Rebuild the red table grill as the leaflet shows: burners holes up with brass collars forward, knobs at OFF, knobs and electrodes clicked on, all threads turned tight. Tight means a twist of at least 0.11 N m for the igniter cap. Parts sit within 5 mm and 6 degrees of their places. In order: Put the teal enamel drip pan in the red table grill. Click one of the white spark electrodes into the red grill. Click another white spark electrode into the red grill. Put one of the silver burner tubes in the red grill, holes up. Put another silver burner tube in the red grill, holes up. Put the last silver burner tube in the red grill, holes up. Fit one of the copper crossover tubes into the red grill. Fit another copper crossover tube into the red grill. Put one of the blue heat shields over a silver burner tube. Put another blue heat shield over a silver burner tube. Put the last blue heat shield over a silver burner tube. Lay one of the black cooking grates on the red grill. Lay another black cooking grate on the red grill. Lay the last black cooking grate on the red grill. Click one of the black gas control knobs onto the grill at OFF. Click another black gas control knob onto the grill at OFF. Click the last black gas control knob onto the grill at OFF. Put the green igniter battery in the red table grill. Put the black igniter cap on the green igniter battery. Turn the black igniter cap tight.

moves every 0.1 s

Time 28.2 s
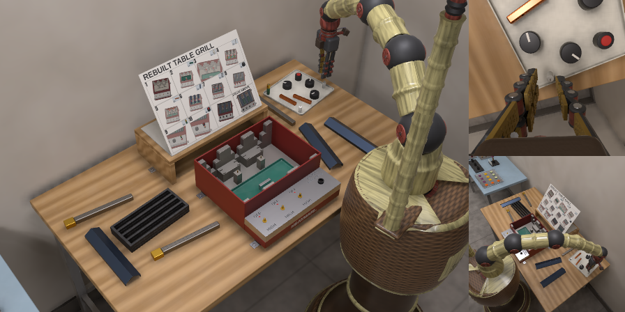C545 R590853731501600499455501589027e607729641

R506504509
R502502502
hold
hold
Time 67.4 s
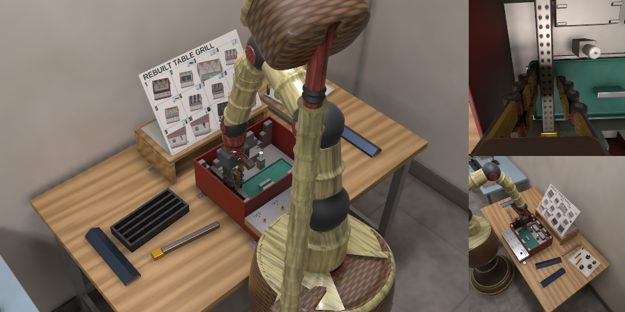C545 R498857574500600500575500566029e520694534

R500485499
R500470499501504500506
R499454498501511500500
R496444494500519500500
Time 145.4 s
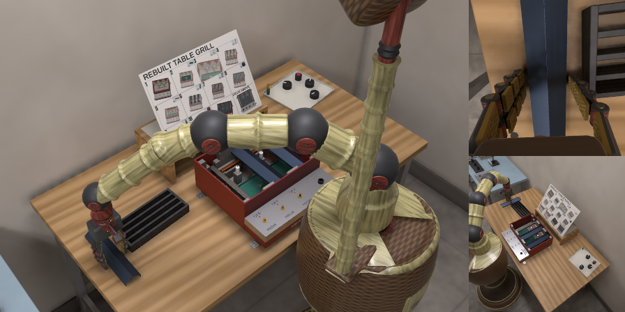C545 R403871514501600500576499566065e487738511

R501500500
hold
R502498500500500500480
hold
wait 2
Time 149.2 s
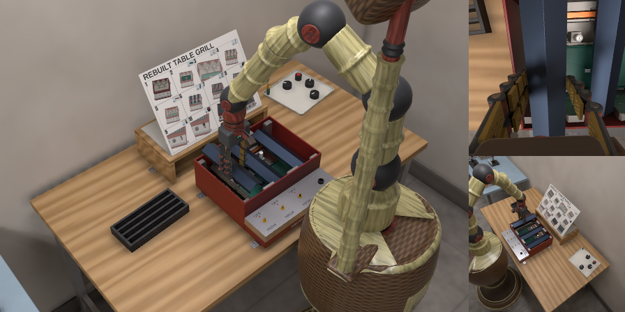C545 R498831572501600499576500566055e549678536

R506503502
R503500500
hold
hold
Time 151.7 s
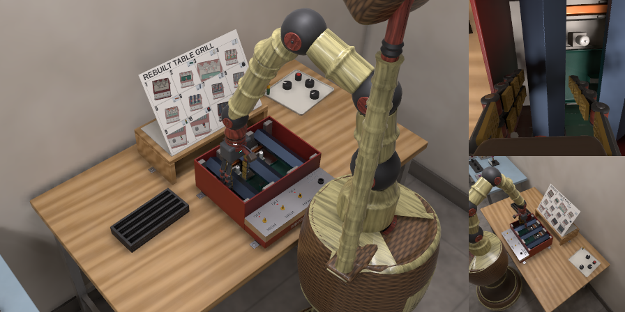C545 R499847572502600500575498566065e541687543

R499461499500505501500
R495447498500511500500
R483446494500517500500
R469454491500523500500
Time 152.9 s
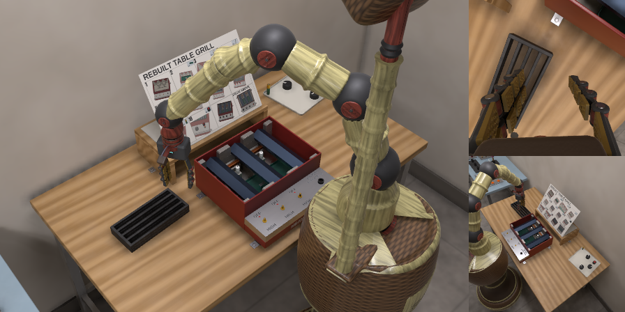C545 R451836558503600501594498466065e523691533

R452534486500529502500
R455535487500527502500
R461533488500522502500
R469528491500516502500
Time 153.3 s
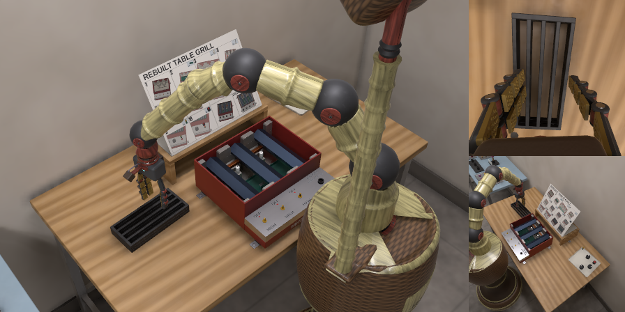C545 R432850553503600500576498435065e507707532

R480521494500511502500
R490513497500507502500
R497506498
hold
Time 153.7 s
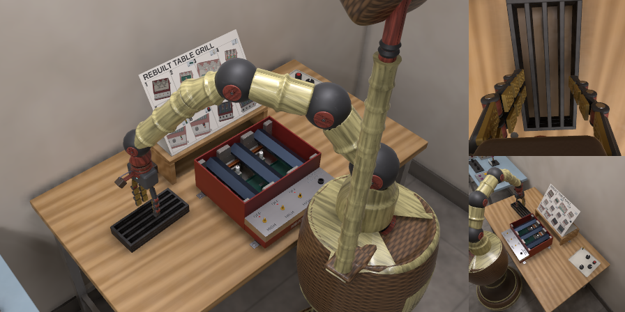C545 R428856551501600500570499429065e502714531

R501499500
hold
R501499500
R501502499
R500506497
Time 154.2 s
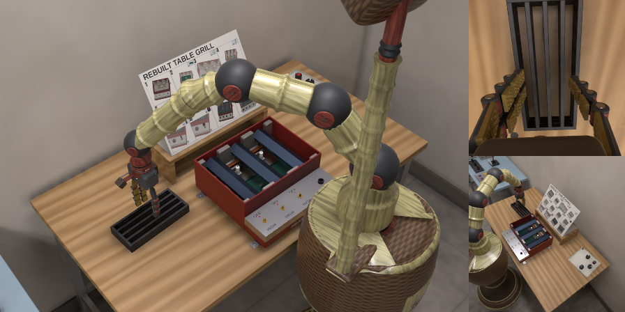C545 R428856551501600500570499429065e502714531

R500511497
R500515498
R502516499
R502513500
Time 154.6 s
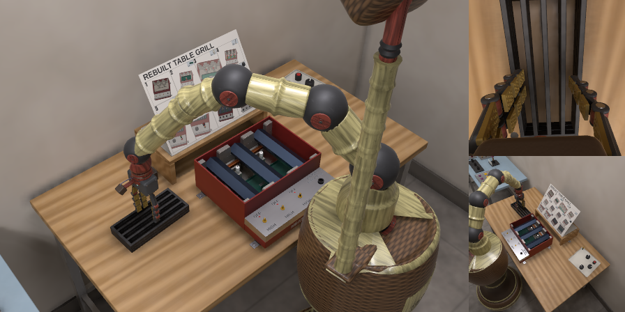C545 R428863550501600500570499429065e500719532

R501507500
R502504500
hold
hold
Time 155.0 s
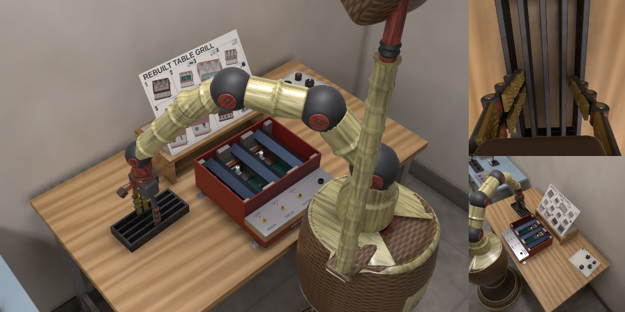C545 R428866550501600500570499429065e499721532

R501498500500500500483
R501498500
hold
hold
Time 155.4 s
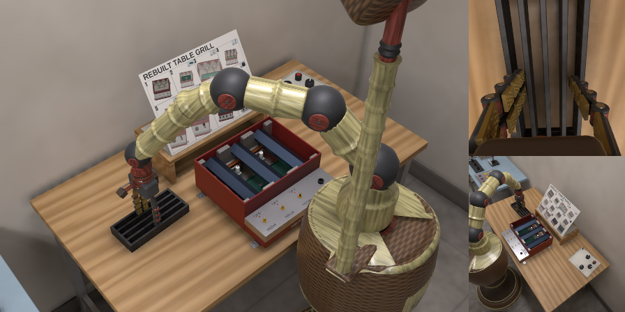C545 R428866550501600500570499429064e499721532

hold
hold
hold
hold
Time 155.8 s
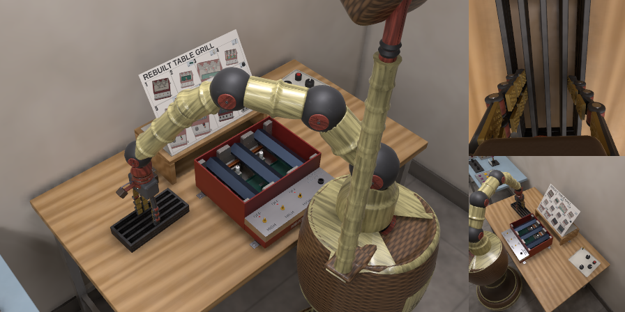C545 R428866550501600500570499429059e499721532

hold
hold
hold
hold
R501490500500499500500
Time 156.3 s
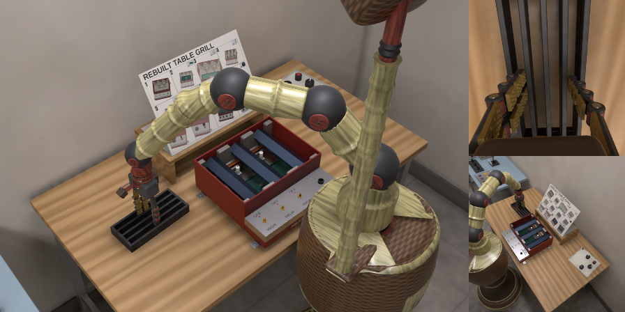C545 R428866550501600500571499429059e499721532

R502479500500498500500
R504460502500492501500
R509446503500485501500
R518439506500479500500
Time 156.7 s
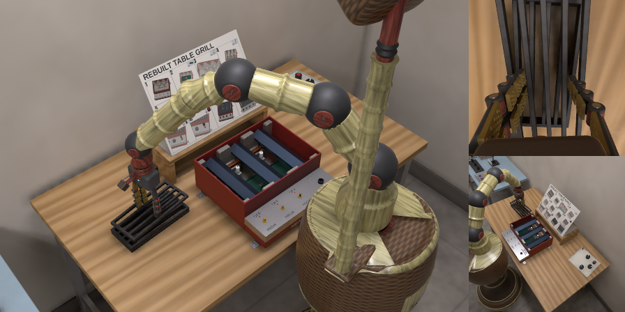C545 R429854551500600500579500438059e504711531

R527442509500476499500
R536451513500474499500
R542461516500473500500
R547470517500472499500
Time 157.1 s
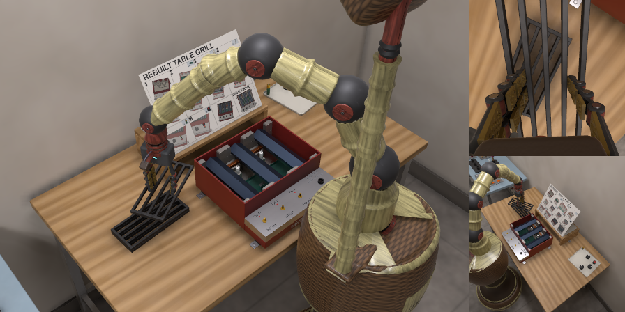C545 R443835556500600500596500473059e518694531

R549475518500471499500
R552481518500471499500
R553486519500471499500
R554491519500472499500
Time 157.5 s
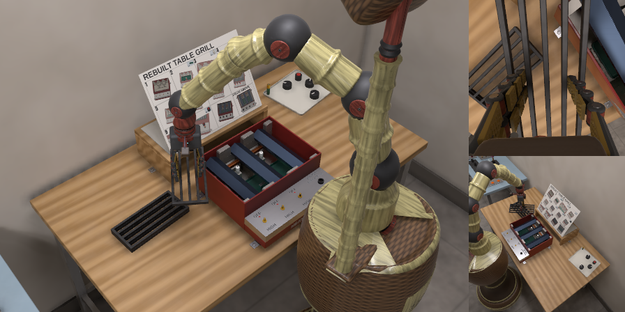C545 R464828564500600500599500516059e533684533

R554495519500473499500
R555499520501474499500
R554502520501476499500
R548504516500481499500
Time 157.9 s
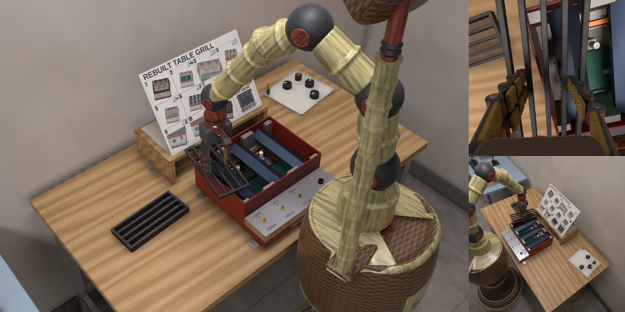C545 R486829572500600500585500553059e545679536

R538505513500486499500
R525505509500491499500
R515505505500495499500
R507501503
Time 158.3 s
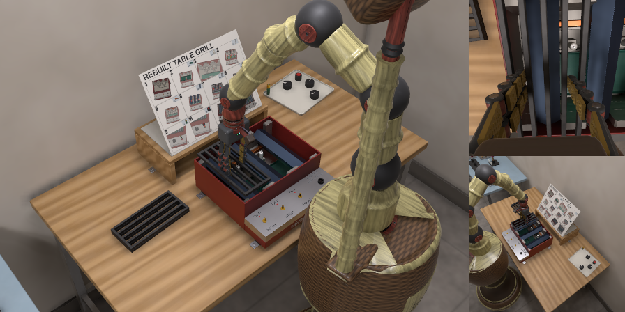C545 R498832576501600500576500566059e548679539

hold
hold
hold
R499498498501500500500
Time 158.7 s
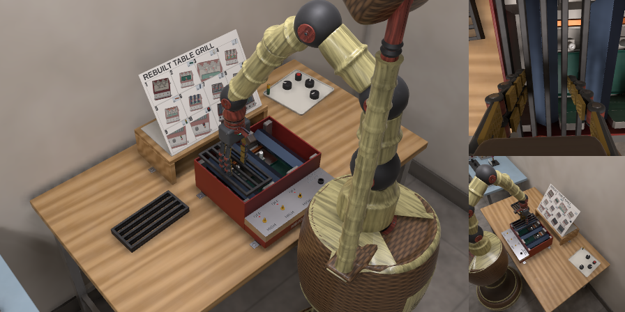C545 R498833576501600500575499566059e548679539

R497500496
R498502496
R500503498500500501500
R501504499
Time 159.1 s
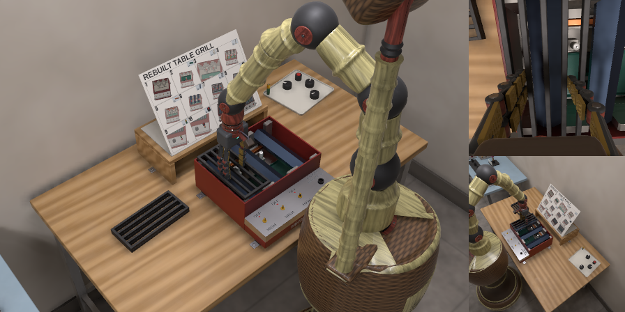C545 R497835575501600501576499566059e546680539

R501503499
R500502499
R499501499
R500500499
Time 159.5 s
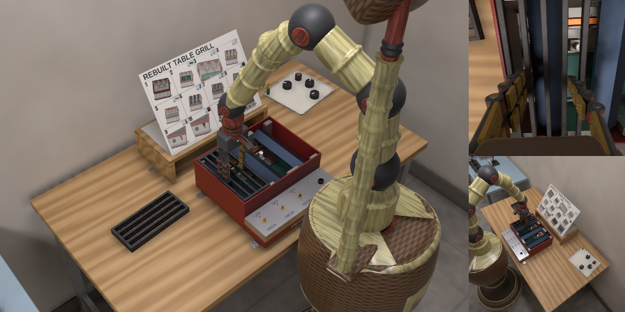C545 R497838574501600501576499565059e545682540

R500499500
R501498500
hold
R501498500
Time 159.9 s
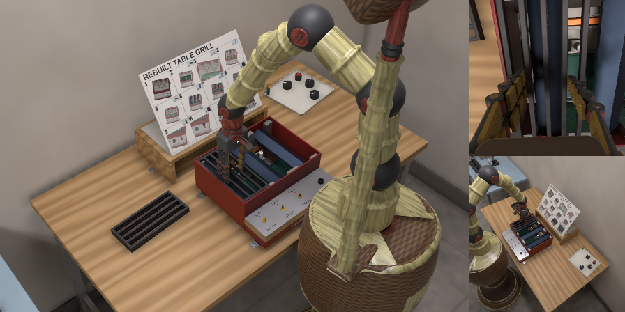C545 R496839574501600501576499565059e544682540

hold
hold
R501501500500500500510
R501501500500500500505
hold
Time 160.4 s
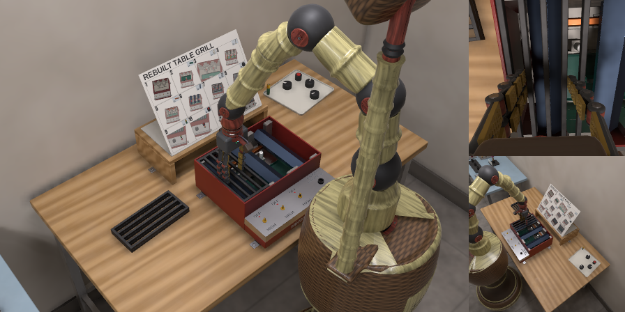C545 R496839574501600500576499566059e544683540

hold
hold
hold
R503493499
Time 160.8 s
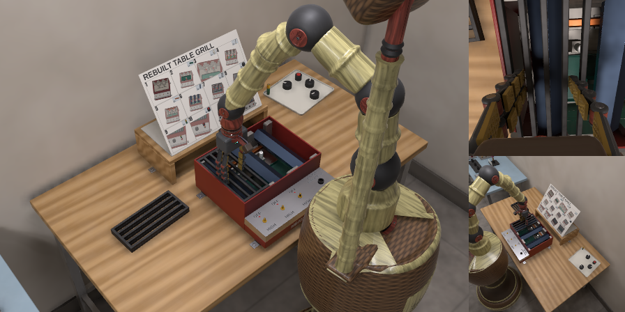C545 R496840574501600500576499565064e544683541

R503484499
R495475497500504500500
R483470493500511500500
R467477489500519500500
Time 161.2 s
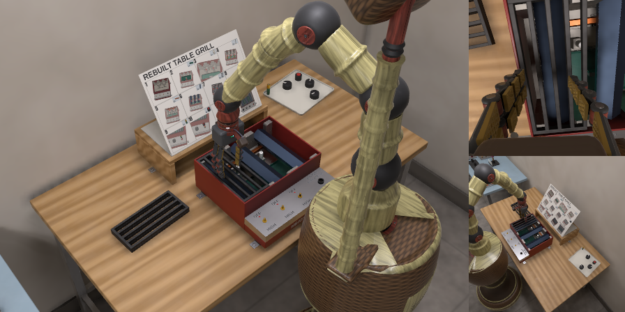C545 R491830572501600501582499557064e547679537

R453490485500526500500
R446504482499530500500
R445512481500532500500
R449516482500533501500
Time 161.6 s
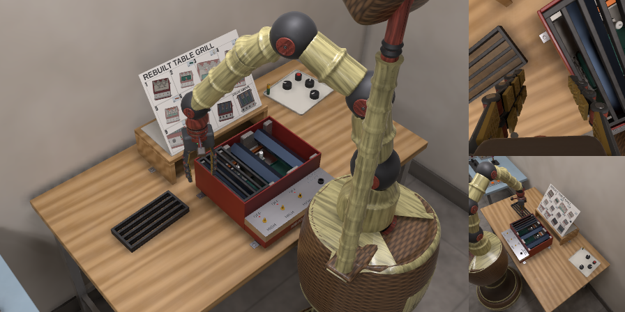C545 R468832565502600501599497516064e534684535

R452518482500534502500
R453519482499535502500
R453522483499534502500
R452526484500533502500
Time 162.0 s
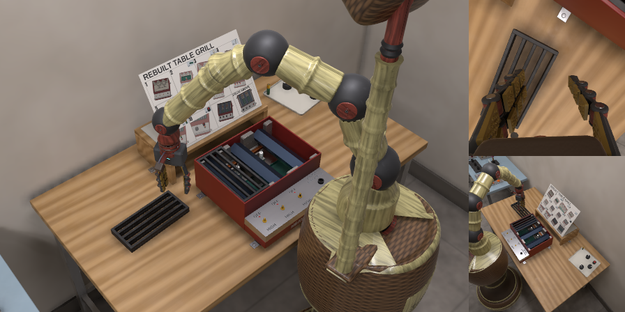C545 R448841557502600501594498467064e519695533

R452529484500532501500
R457530484500528501500
R465530487500523502500
R476525491500516502500
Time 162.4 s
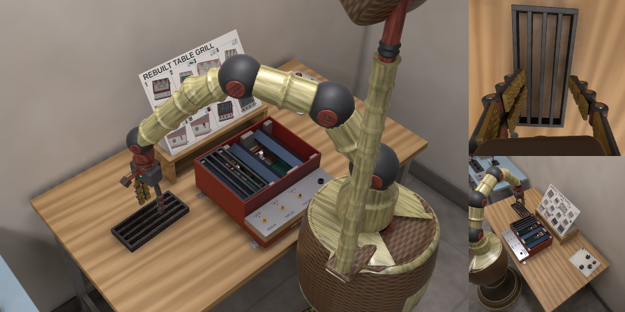C545 R430854551503600500575498434064e504711531

R487518496500510502500
R495510499500505502500
R500503500
hold
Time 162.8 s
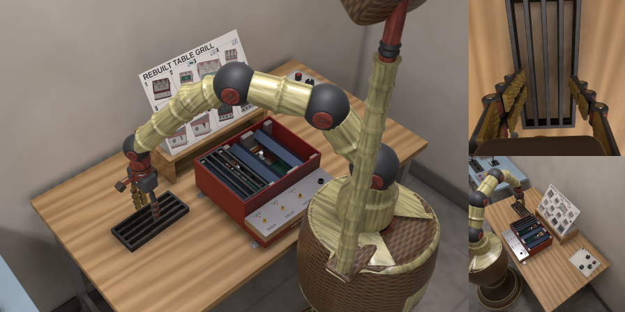C545 R428858550501600500571499429064e501716531

hold
hold
R501502500
R501506500
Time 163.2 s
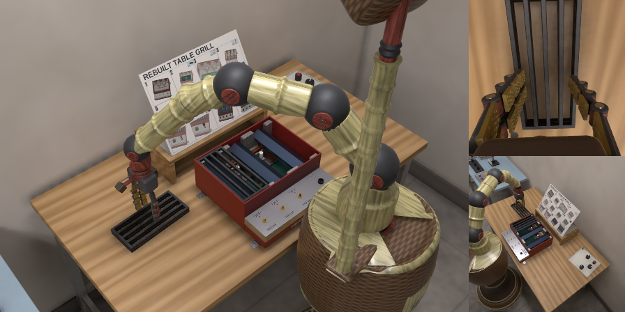C545 R428859550501600500571499429064e501716531

R502512500
R502516500
R502516500
R501512500
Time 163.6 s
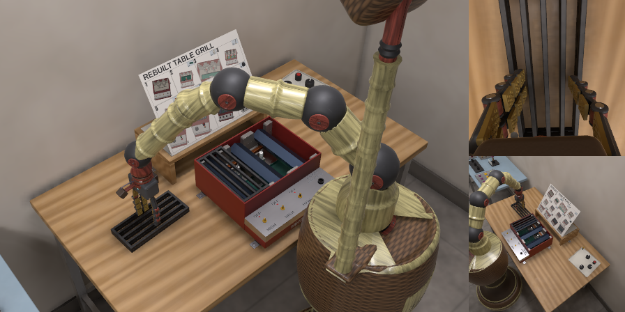C545 R428866550501600500571499429064e499721532

R502508500
R502504500
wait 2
R501498500500500500485
hold
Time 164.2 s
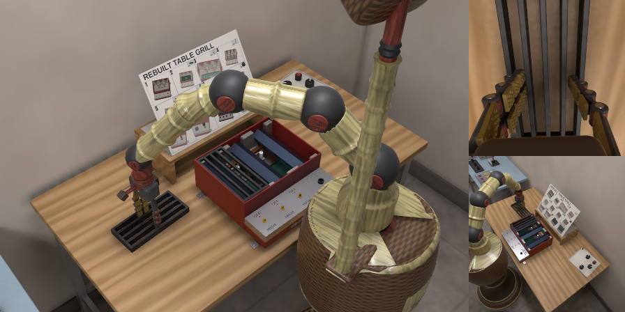C545 R428868550501600500571499429064e498723532

hold
hold
hold
hold
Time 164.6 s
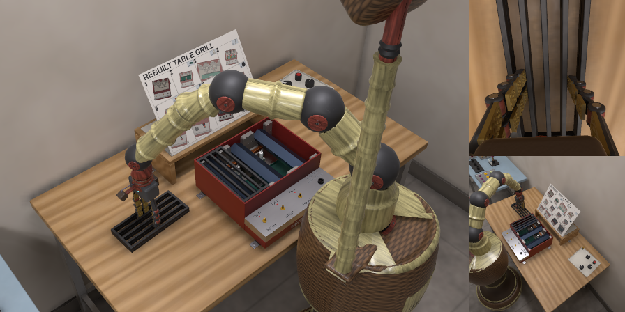C545 R428868550501600500571499429059e498723532

hold
hold
hold
hold
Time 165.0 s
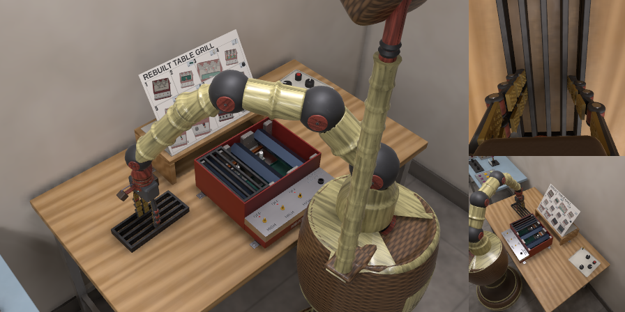C545 R428868550501600500571499429059e498723532

R502490500
R502479500500499500500
R502460502500494501500
R505444503500489501500
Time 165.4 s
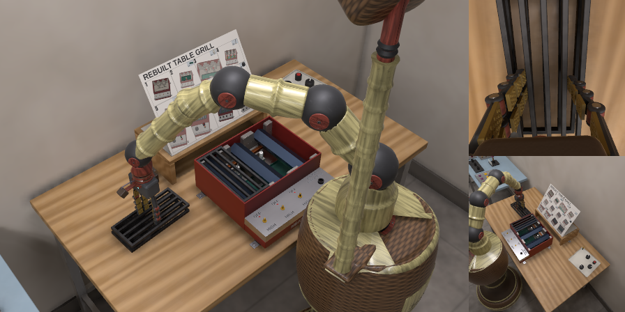C545 R428862550501600500573499432059e501717531

R514434506500485500500
R521435509500482500500
R529442514500480500500
R536451518500479499500
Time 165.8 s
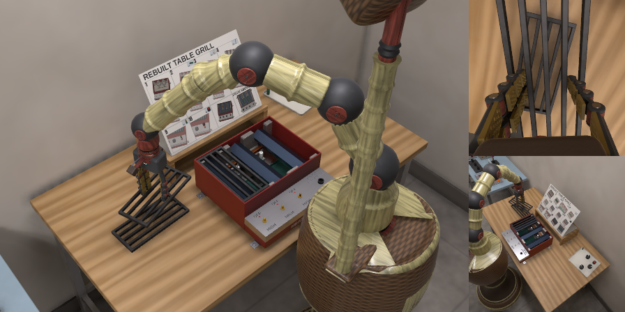C545 R436838554500600500589500453059e513699531

R543460521500478499500
R548466523500478499500
R552474524500477499500
R553479525500477499500
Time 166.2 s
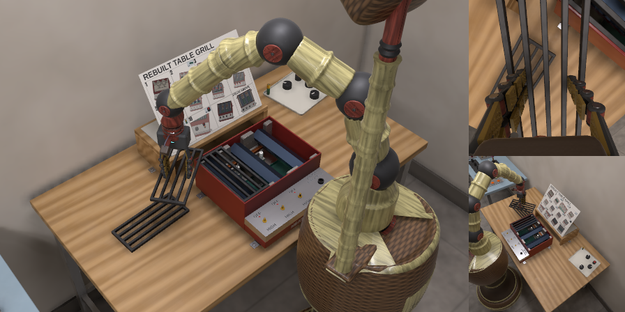C545 R455826563500600500599500486059e529686533

R554486525500476499500
R555490526501476499500
R555494526501477499500
R556497526500478499500
